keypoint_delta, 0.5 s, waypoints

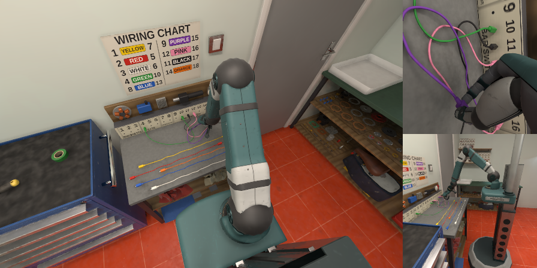R 46 764 631, 43 87 26, -74 17 65, 1, tips 15 35 124, 16 58 125, 6 44 67. Base. Camera 828, 0 80 60, 100 0 0

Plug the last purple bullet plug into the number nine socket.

R369493473501469567503479541t502516494i503485494m500501496 B500500500
